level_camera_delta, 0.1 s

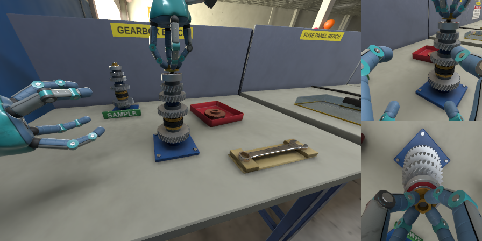R -21 14 320, 0 100 0, -97 0 -26, 14, tips 0 -12 122, 14 0 122, 0 15 122, -13 0 121. L -188 88 218, 62 1 79, 57 -70 -44, 90, tips 0 52 123, 51 0 123, 0 -51 124, -51 0 123. Base. Camera 258, 0 46 89, 100 0 0

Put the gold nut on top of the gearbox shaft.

R498499500500497500486t500504498i494500497m500495498r506500497 L500500500500500500501t500500500i500500500m500500500r500500500 B500500500
